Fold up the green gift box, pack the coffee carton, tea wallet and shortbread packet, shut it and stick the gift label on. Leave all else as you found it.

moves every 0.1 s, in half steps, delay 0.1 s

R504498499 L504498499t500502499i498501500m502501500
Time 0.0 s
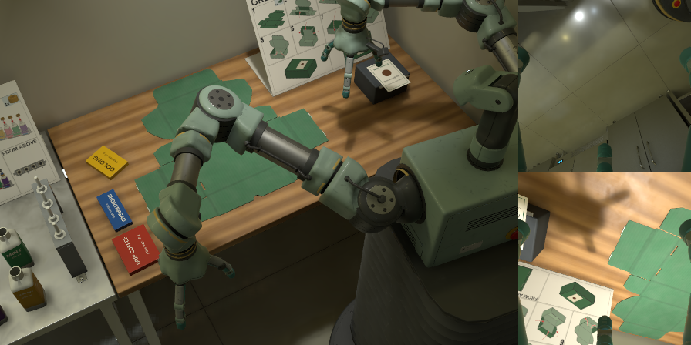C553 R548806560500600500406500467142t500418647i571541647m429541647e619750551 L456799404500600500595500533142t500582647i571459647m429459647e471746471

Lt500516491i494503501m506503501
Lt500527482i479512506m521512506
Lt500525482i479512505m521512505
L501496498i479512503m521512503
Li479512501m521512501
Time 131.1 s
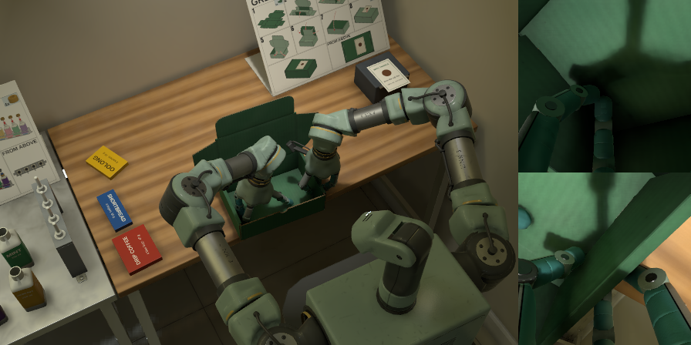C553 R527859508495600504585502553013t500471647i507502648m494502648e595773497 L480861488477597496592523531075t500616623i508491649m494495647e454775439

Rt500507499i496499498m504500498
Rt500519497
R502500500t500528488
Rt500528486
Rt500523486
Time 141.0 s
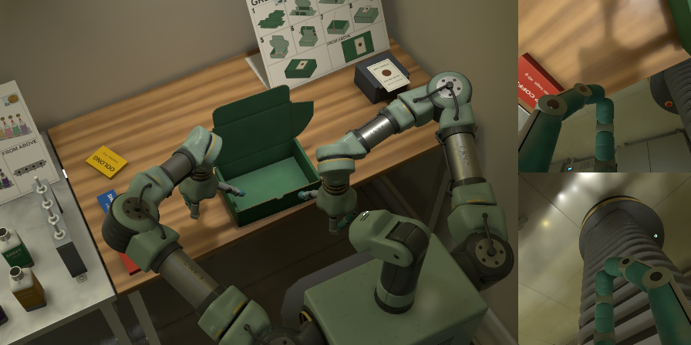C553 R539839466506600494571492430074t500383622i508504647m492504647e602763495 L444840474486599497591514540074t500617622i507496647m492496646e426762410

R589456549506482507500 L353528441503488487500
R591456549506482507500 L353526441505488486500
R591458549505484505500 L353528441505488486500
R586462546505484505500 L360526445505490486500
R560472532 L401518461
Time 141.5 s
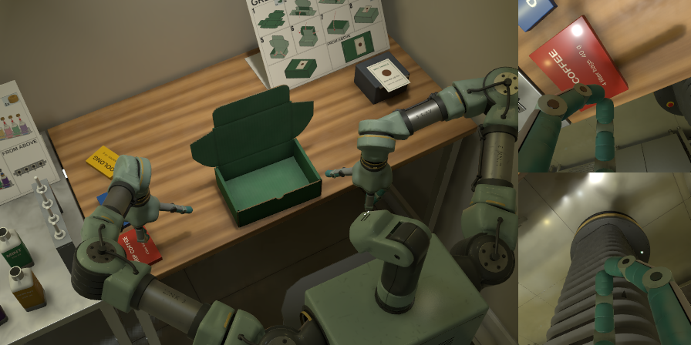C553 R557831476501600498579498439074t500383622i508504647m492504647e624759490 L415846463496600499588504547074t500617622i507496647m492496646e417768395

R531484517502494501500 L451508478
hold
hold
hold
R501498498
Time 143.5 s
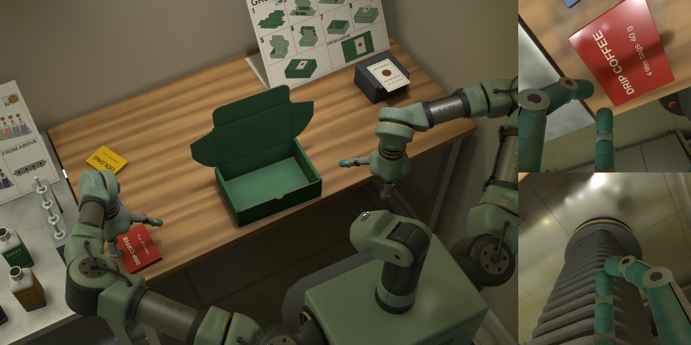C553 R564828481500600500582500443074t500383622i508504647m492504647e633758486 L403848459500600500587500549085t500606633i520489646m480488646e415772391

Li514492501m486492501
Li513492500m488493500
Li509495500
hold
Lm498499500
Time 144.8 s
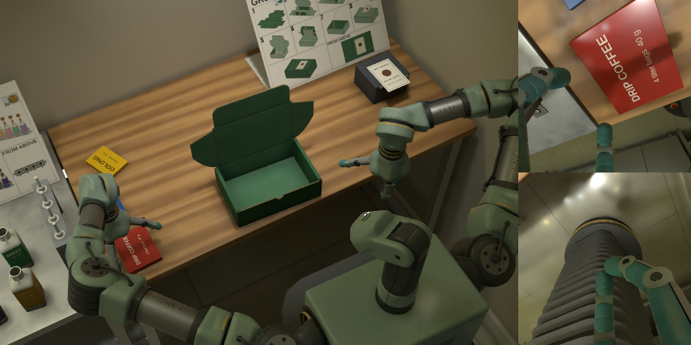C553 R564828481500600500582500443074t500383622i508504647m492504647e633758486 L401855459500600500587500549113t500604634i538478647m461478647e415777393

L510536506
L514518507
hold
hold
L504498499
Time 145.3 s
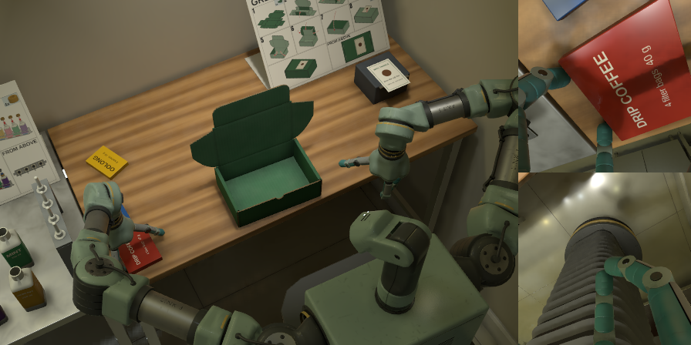C553 R564828481500600500582500443074t500383622i508504647m492504647e633758486 L402862461500600500587500549113t500604634i538478647m461478647e415779395

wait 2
Lt500491506
hold
Lt500491506
Lt500493505
Lt500493504
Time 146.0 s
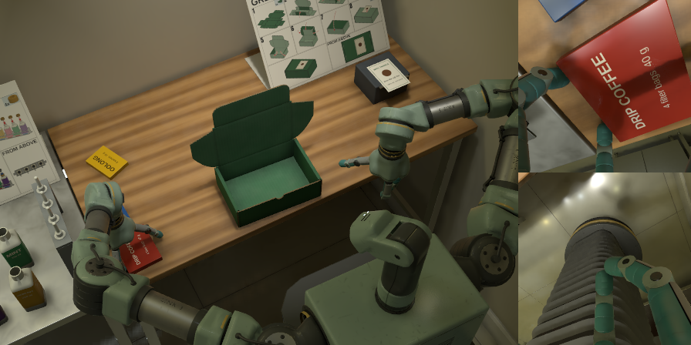C553 R564828481500600500582500443074t500383622i508504647m492504647e633758486 L402862461500600500587500549107t500595640i539478647m461478647e415779395

Lt500494503
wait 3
Lt500499500
hold
Lt500498500
Lt500497500
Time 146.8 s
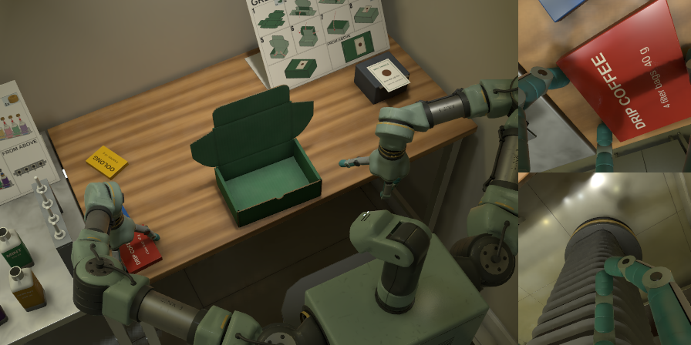C553 R564828481500600500582500443074t500383622i508504647m492504647e633758486 L402862461500600500587500549100t500584645i539478647m461478647e415779395

Lt500496501
Lt500495501
Lt500494501
Li501500500
hold
Li501502499m499502499
Li501504499m499503499
Lm499504499
Li500505500m499504500
hold
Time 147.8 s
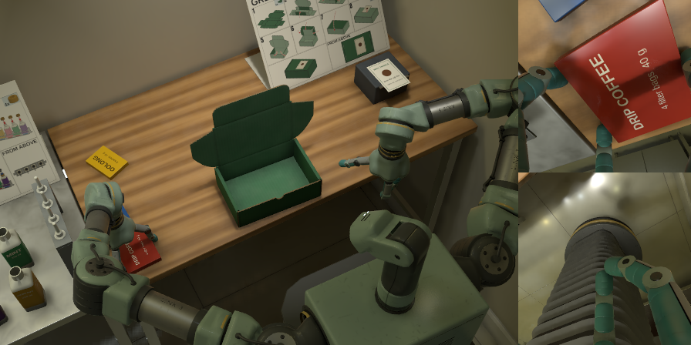C553 R564828481500600500582500443074t500383622i508504647m492504647e633758486 L402862461500600500587500549099t500582645i539478646m461478646e415780395

Lt500489503i499500501m500500501
Lt500488503i499499501m501499501
hold
Li499503501m501503501
Li499507500m501507500
Li498508499m502508499
hold
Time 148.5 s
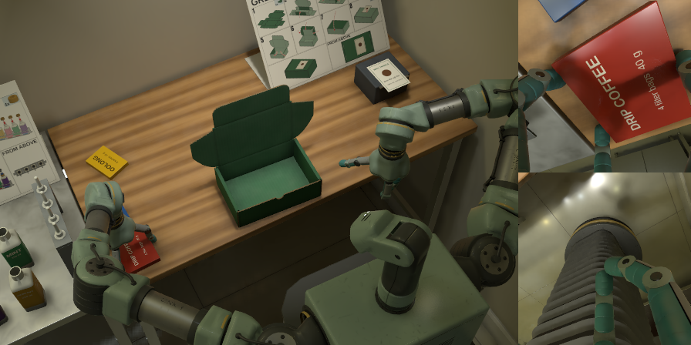C553 R564828481500600500582500443074t500383622i508504647m492504647e633758486 L402862461500600500587500549097t500578645i539475647m461476647e415779395

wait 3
Rt500537523i511507500m489507500 L504462499500498500500
Rt500547524 L511426501500496500500
Rt500539516 L534398512500484500500
Rt500525504 L566394522500472500500
Rt500521501i502501500m498501500 L598400535500460500500
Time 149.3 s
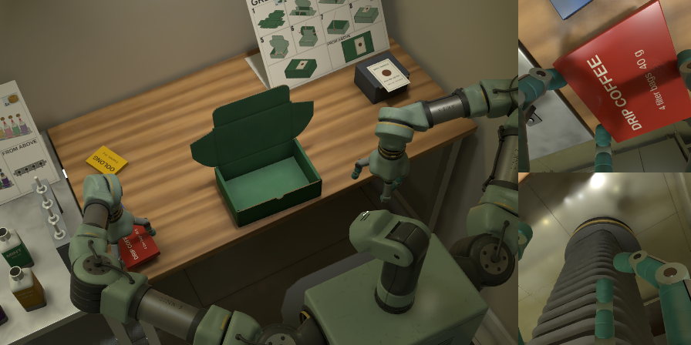C553 R564828481500600500582500443060t500426646i517510647m483510647e633758486 L404853461500600500585500552097t500578645i539476647m461476647e415774394

Rt500520500 L617410544500450500500
Rt500516500 L631430551500444500500
Rt500512500 L639450557500440500500
Rt500512500 L644474560500438500500
Rt500512500 L645492564500434498500
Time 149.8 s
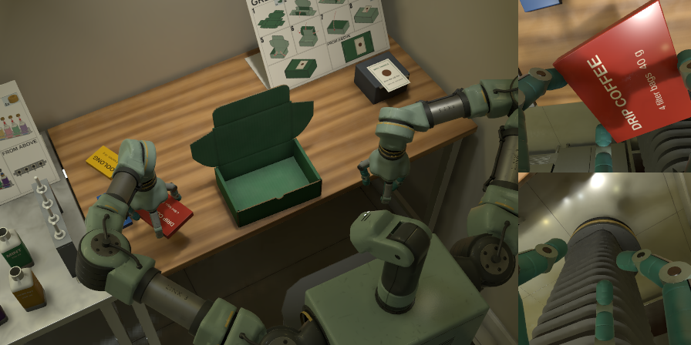C553 R564828481500600500582500443043t500456647i519511647m481511647e633758486 L431835472499600500558500582097t500578645i539476647m461476647e423764405

Rt500513500 L645502564500434498500
Rt500513500 L645506566500434498500
Rt500510500 L645506566502434500500
Rt500507497i490494495m510494495 L645506564502434500500
Rt500504500i501500500m499500500 L645506564502434500500
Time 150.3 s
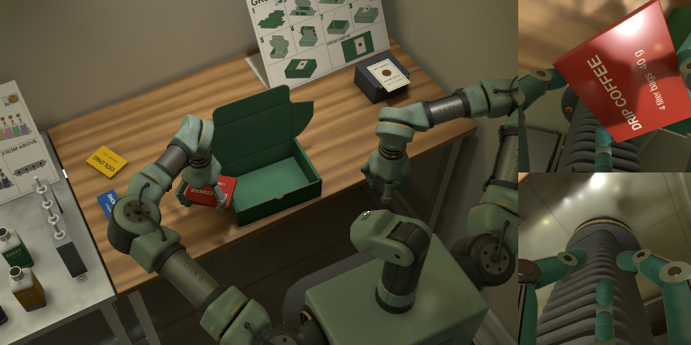C553 R564828481500600500582500443030t500475647i518511647m482511646e633758486 L462836487500600500513500599097t500578645i539476647m461476647e437765424

Rt500506498i494497497m506497497 L645506564502434500500
Rt500511496i489494494m511494494 L645506564500436500500
Rt500500501i504502502m496502502 L637504560500438500500
L597502541502456500500
Rt500494503 L551500520
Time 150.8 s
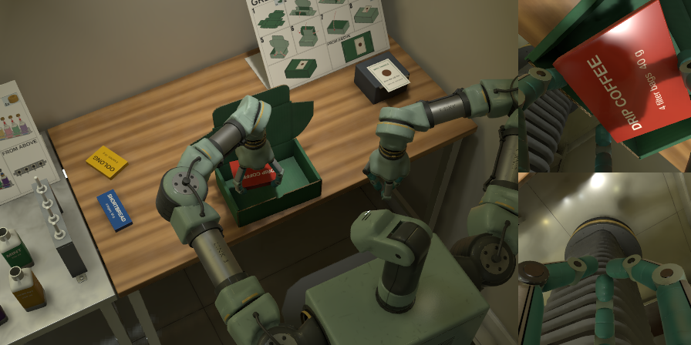C553 R564828481500600500582500443010t500484644i509506642m490506642e633758486 L490838499500600499470501596097t500578645i539476647m461476647e456768439

Ri504502501
hold
hold
hold
hold
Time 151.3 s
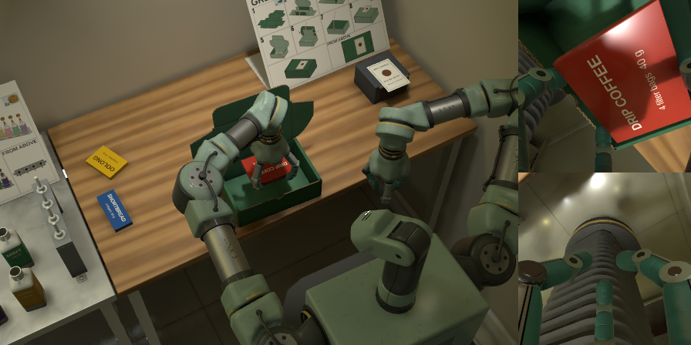C553 R564828481500600500582500443028t500478647i519511647m481511647e633758486 L496838502500600500461500592097t500578645i539476647m461476647e461769441

hold
L497498495
hold
hold
hold
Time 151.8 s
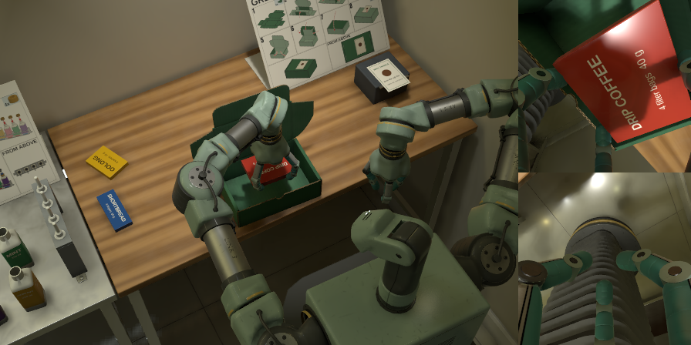C553 R564828481500600500582500443028t500478647i519511647m481511647e633758486 L496838502500600500461500592097t500578645i539476647m461476647e460770441

hold
L501524498
L504552499
L506574499
L506576499500498500500
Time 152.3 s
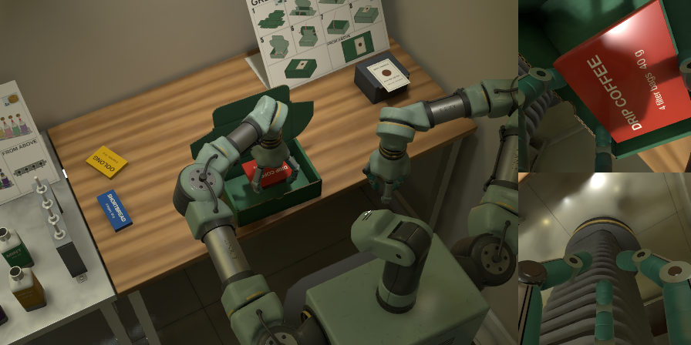C553 R564828481500600500582500443028t500478647i519511647m481511647e633758486 L496843502500600500461500592097t500578645i539476647m461476647e460772442

L506570499
L503560497
L501550498
L501542496
L501528496
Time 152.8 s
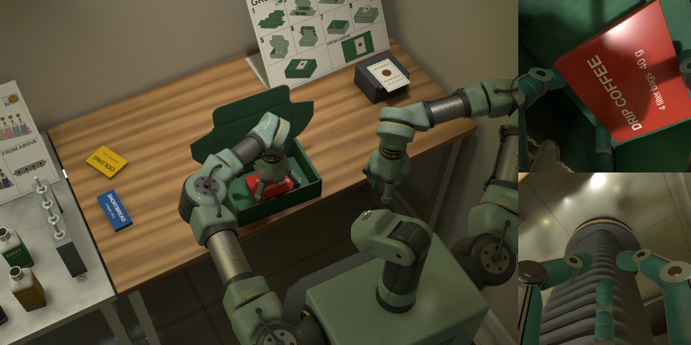C553 R564828481500600500582500443028t500478647i519511647m481511647e633758486 L497859502500600500460500592097t500578645i539476647m461476647e462783443

hold
hold
hold
hold
Lt500500501i500503499m500503499
Lt500499501i501505499m499504499
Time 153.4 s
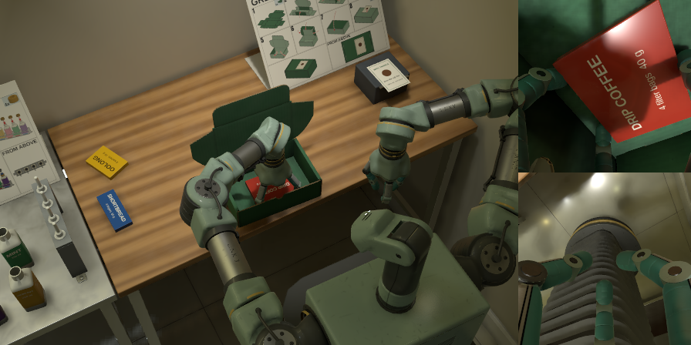C553 R564828481500600500582500443028t500478647i519511647m481511647e633758486 L497861502500600500460500592098t500579645i539476647m461476647e462784443

Lt500497502i501506499m499506499
Lt500496502i501506499
Lt500495503i500505500m500505500
Lt500496502i500504500
Lt500497502i499503501m500503501
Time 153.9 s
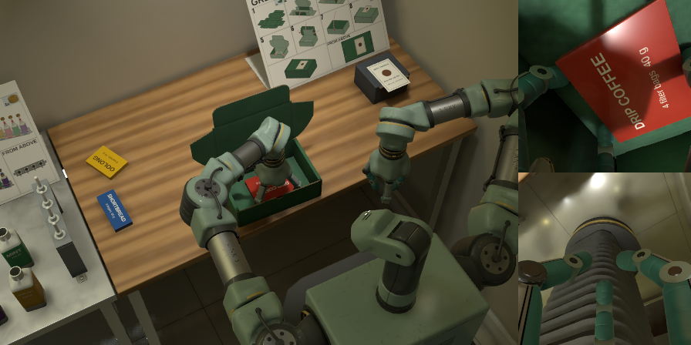C553 R564828481500600500582500443028t500478647i519511647m481511647e633758486 L497861502500600500460500592099t500583645i539479646m461479646e462784443

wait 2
Lt500505498i500497499m501497499
Lt500508497i500496499m501496499
Lt500509495i500495498m501495498
Lt500506497i500499500m500499500
Li500502501m499502501
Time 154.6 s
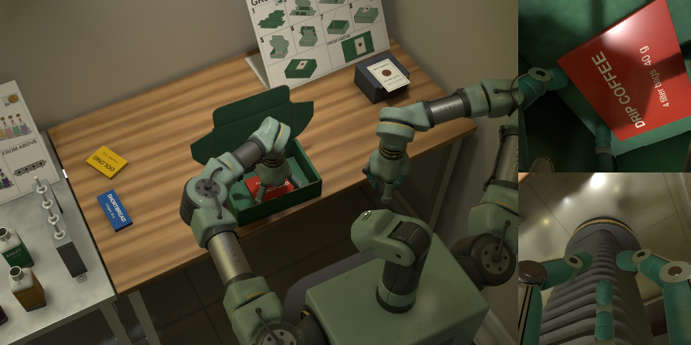C553 R564828481500600500582500443028t500478647i519511647m481511647e633758486 L497861502500600500460500592106t500592642i538475646m462475646e462784443

Lt500500501
Lt500501500
Lt500502499i500501500m500501500
Lt500504498
hold
Lt500502499
Lt500504498
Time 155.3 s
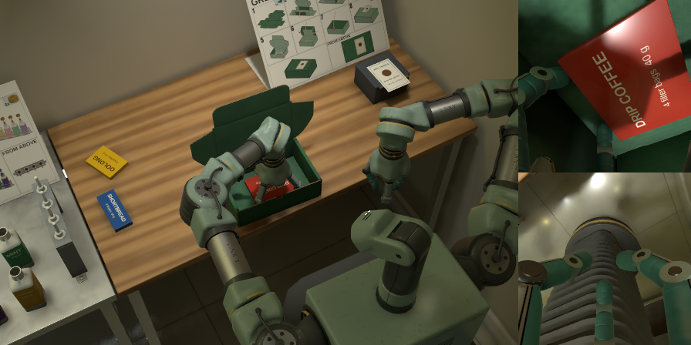C553 R564828481500600500582500443028t500478647i519511647m481511647e633758486 L497861502500600500460500592108t500597640i539477647m461478647e462784443

Lt500505496
Lt500502499
Lt500502499
Lt500500499
L499492496t500501499
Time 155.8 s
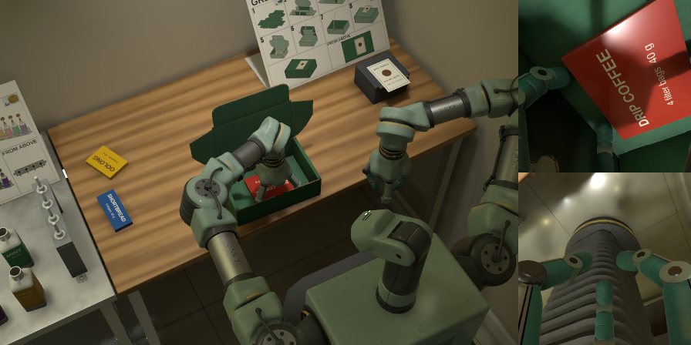C553 R564828481500600500582500443028t500478647i519511647m481511647e633758486 L497861502500600500460500592111t500600638i539477647m461478647e462784443

L499464496
L500430494t500497502
L500394494
L493376489500502500500t500497502
L462386475500510500500
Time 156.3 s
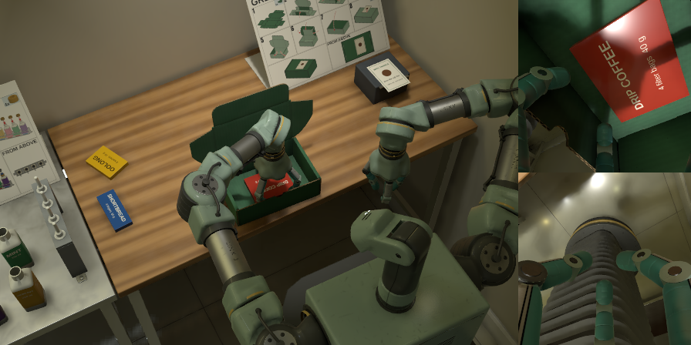C553 R564828481500600500582500443028t500478647i519511647m481511647e633758486 L497851502500600500460500592109t500598639i539478647m461478647e461778443

L428410454500518500500
L393448437500526498500
L371476426500530498500
L364494421498534500500
L362500420498534500500
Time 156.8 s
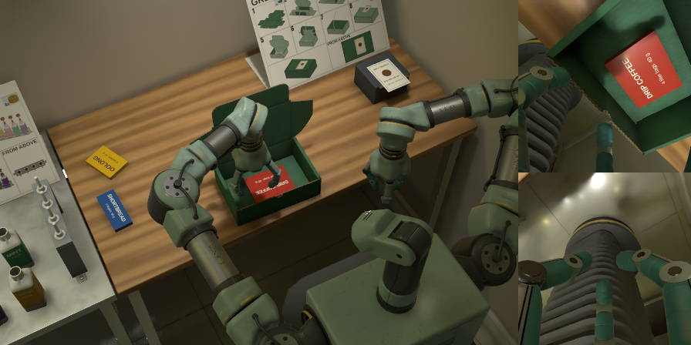C553 R564828481500600500582500443028t500478647i519511647m481511647e633758486 L482835493500600501473499596109t500597639i539478647m461478647e447766432

L364500419498534500500
L362500420500534500500
L362500420500534500500
L362500420500534500500
L362502420498534500500
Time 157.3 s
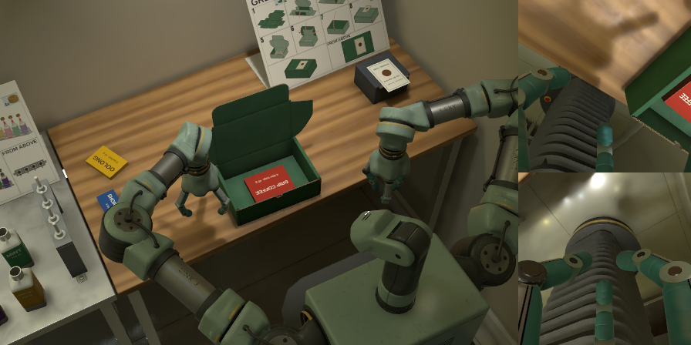C553 R564828481500600500582500443028t500478647i519511647m481511647e634758486 L449835475500600501500499600109t500597639i539478647m461478647e424764407

L364500419500536500500
L364500419500536500500
L371500424500532502500
L408500447499522502500
L453500471
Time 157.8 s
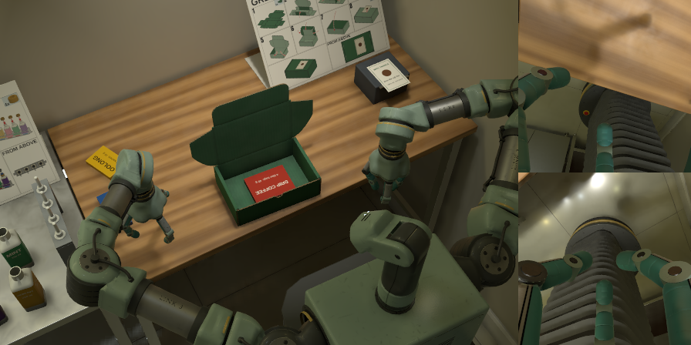C553 R564828481500600500582500443028t500478647i519511647m481511647e633758486 L420836459500600501525499597109t500597639i539478647m461478647e415766388

L487498491
L500496498500502500500
hold
hold
hold
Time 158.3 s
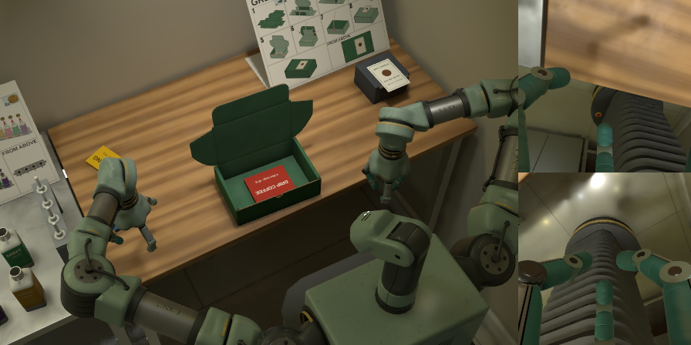C553 R564828481500600500582500443028t500478647i519511647m481511647e633758486 L416836457500600500529500596109t500597639i539478647m461478647e414766387

B502502496
B509507484
B519515468
B529522453
B536527442
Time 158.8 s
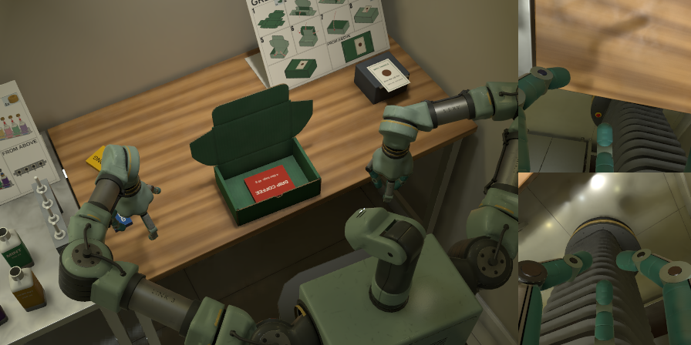C553 R566828483500600500577500436028t500478647i519511647m481511647e634758483 L417835473500600501537500593109t500597639i539478647m461478647e408766404

B541530435
B542531432
B540529434
B536526441
B529521452
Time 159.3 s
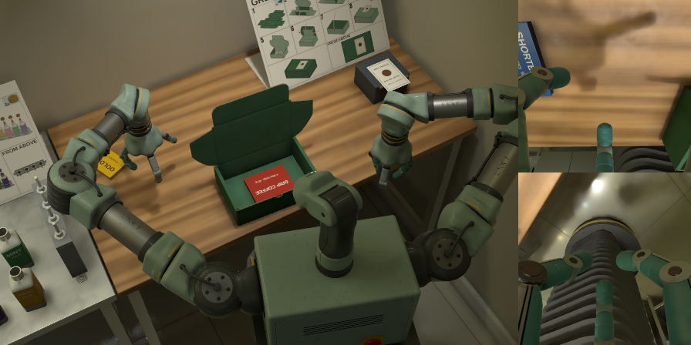C553 R568828492500600500559499419028t500478647i519511647m481511647e636758474 L421836517501600500558500581109t500597639i539478647m461478647e397766451

B520515466
B510508483
hold
hold
hold
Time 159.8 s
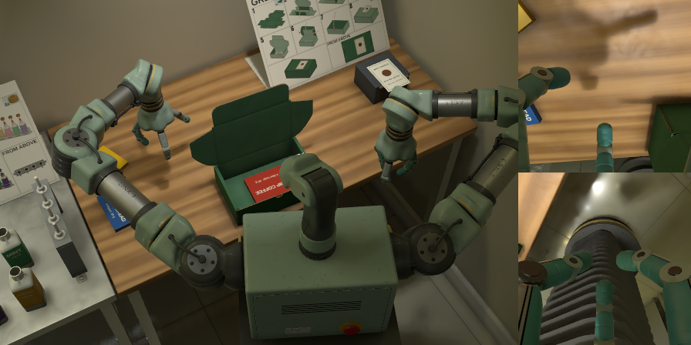C553 R570828493500600500554500416028t500478647i519511647m481511647e636758472 L424836528500600500563500578109t500597639i539478647m461478647e396765464

hold
hold
hold
hold
hold
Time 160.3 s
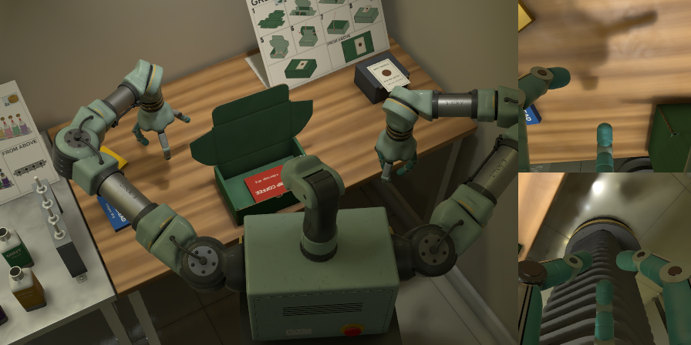C553 R570828494500600500554500416028t500478647i519511647m481511647e636758472 L424836529500600500563500578109t500597639i539478647m461478647e396766464

hold
hold
hold
L456510499
L411522498
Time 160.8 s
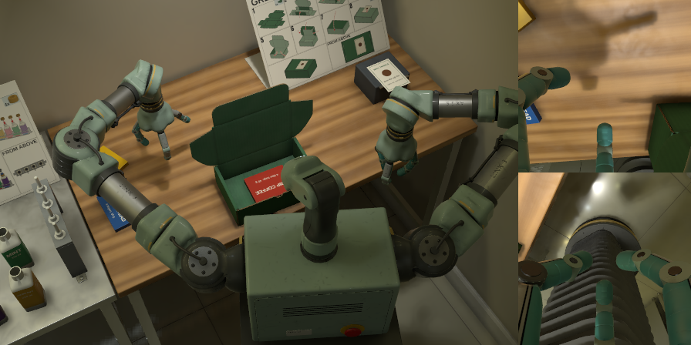C553 R570828494500600500554500416028t500478647i519511647m481511647e636758472 L423836529500600500563500577109t500597639i539478647m461478647e396766464

L373530498
L363532498
L363534498500498502500
L365534498500498502500
L368532499
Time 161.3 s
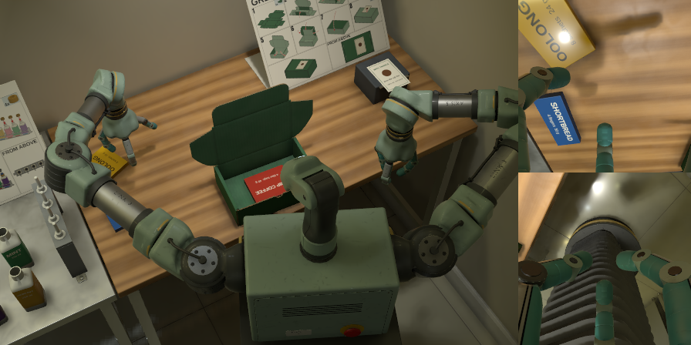C553 R570828494500600500554500416028t500478647i519511647m481511647e636758472 L395844529501600500563500578109t500597639i539478647m461478647e391772459

L373530498
L411520498
L454508497
hold
hold
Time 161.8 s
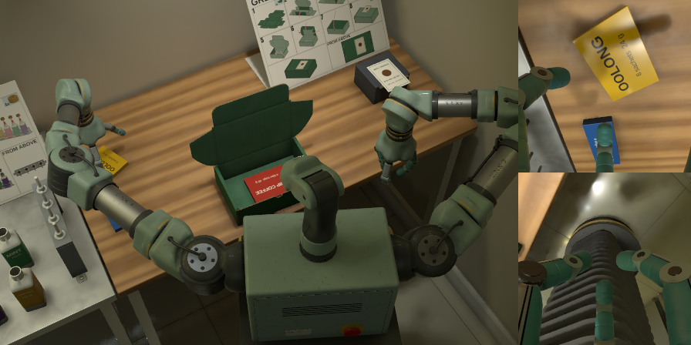C553 R570828494500600500554500416028t500478647i519511647m481511647e636758472 L377848529501600500562500578109t500597639i539478647m461478647e391776461

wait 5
L503496497
hold
hold
L494524501
L486552503
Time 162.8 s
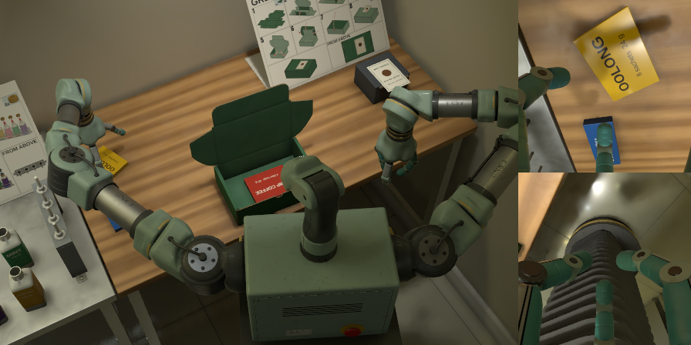C553 R570828494500600500554500416028t500478647i519511647m481511647e636758472 L377849529500600500562500578109t500597639i539478647m461478647e391777461

L486568503
L490564502
L501544506
L509526510
L513508509
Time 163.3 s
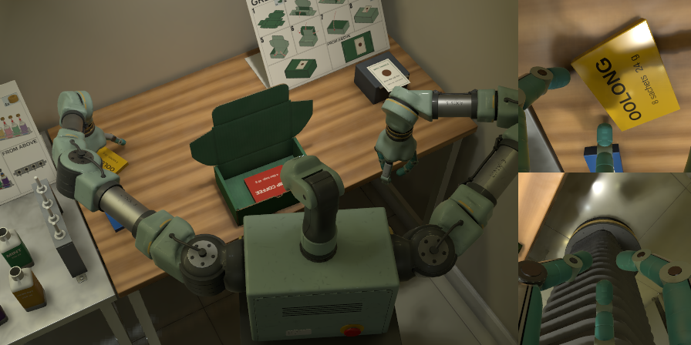C553 R570828494500600500554500416028t500478647i519511647m481511647e636758472 L376861531500600500562500578109t500597639i539478647m461478647e394784465

hold
L504498499
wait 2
L501496498
Lt500494503
hold
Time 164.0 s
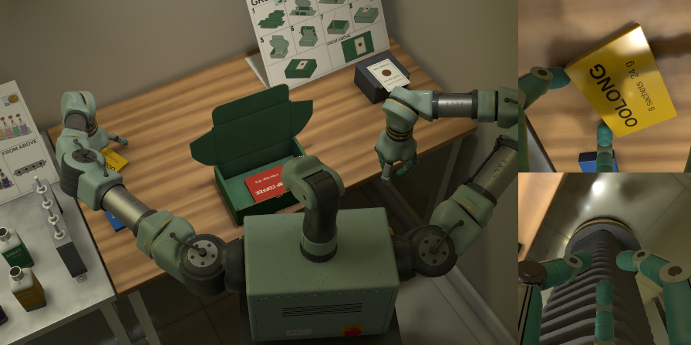C553 R570828494500600500554500416028t500478647i519511647m481511647e636758472 L376862532500600500562500578108t500596640i539478647m461478647e394785466

Lt500494503
Lt500494502
Lt500494502
Lt500494502
Lt500493502
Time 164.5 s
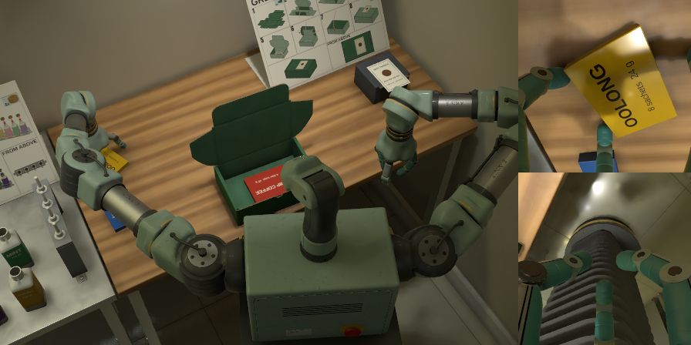C553 R570828494500600500554500416028t500478647i519511647m481511647e636758472 L376862532500600500562500578101t500585644i539478647m461478647e394785466

Lt500493502
Lt500494501
Lt500494501
Lt500494501
Lt500494501
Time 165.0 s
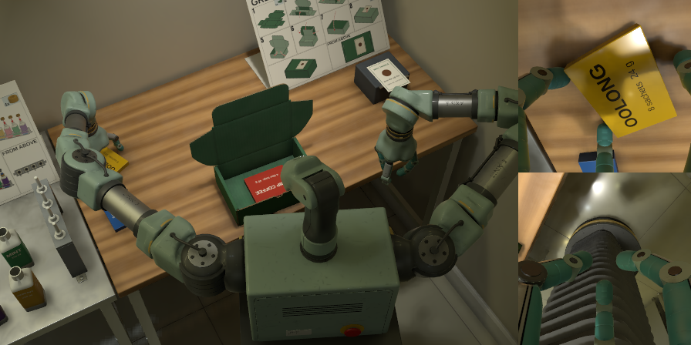C553 R570828494500600500554500416028t500478647i519511647m481511647e636758472 L376862532500600500562500578094t500576647i539478647m461478647e394785466

Lt500495500
Lt500495500
Lt500489502
Lt500488502
Lt500487501
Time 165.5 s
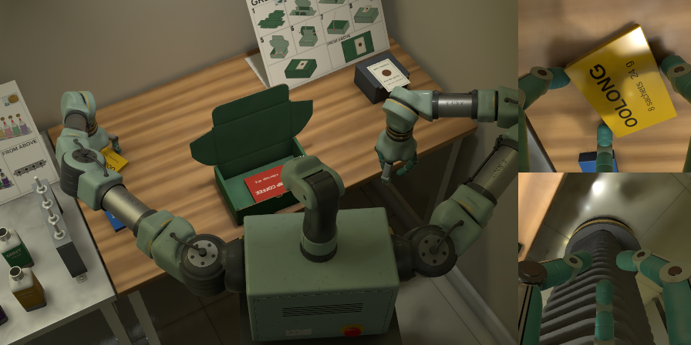C553 R570828494500600500554500416028t500478647i519511647m481511647e636758472 L376862532500600500562500578085t500562649i539477647m461477647e394785466

Lt500487501
Lt500487500
Lt500487500i501504500m500503500
Lt500487499i501506499m500506499
Lt500487499i499507499m501507499
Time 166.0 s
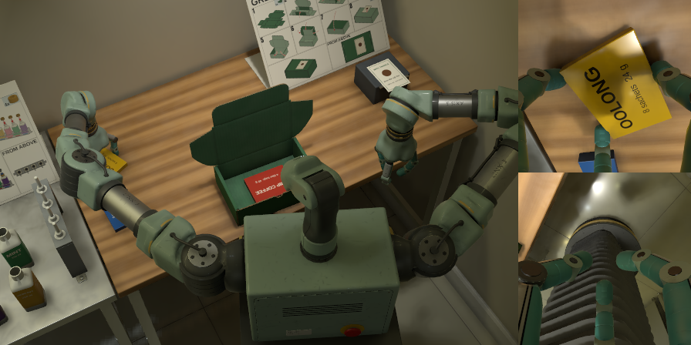C553 R570828494500600500554500416028t500478647i519511647m481511647e636758472 L376862532500600500562500578083t500555648i539475646m461474646e394785466

Lt500486499i498508499m502508499
Li497509499m503509499
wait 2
L505460495
L510428489
L529414470500498500500
L552424445500494500500
L575442421500490500500
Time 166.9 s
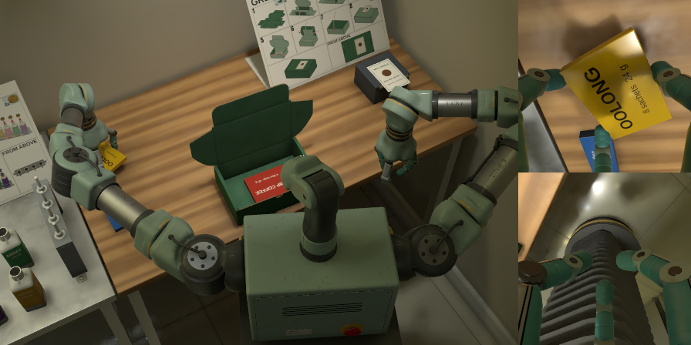C553 R570828494500600500554500416028t500478647i519511647m481511647e636758472 L380850528500600500561500579083t500555648i539475646m461474646e390777459

L591454404500488500500
L605464394500486500500
L612466389500484498500
L613468384498484499500e471492427
L613466384498484499500
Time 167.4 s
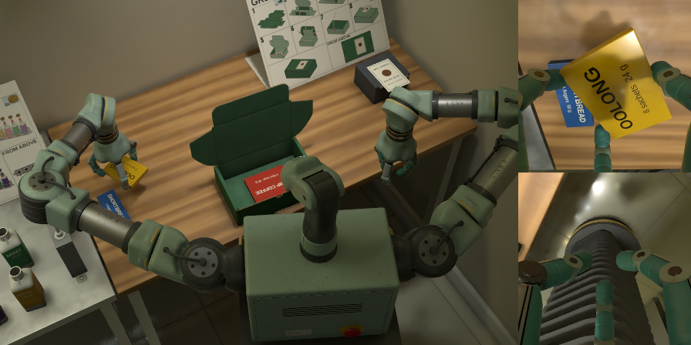C553 R570828494500600500554500416028t500478647i519511647m481511647e636758472 L399843509500600501554499584083t500555648i539475646m461474646e381773443

L613468384498484499500
L615468384498484499500
L616468388498484499500
L619468393500482500500
L627476424500474500500
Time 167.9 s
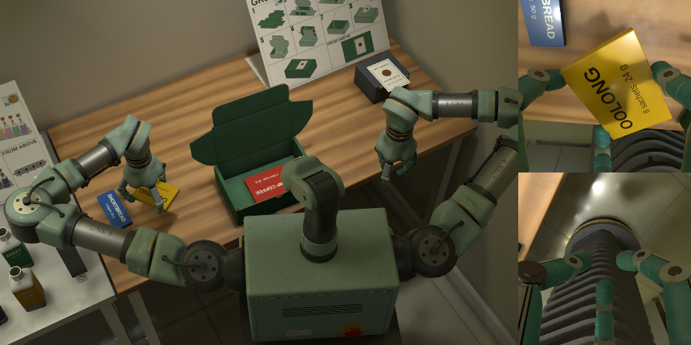C553 R570828494500600500554500416028t500478647i519511647m481511647e636758472 L423837485500600501544500590083t500555648i539475646m461474646e377773431

L638486475498462499500e543460603
L646496522498454499500
L650504554498448499500
L650508569498446499500
L649508573499446496500
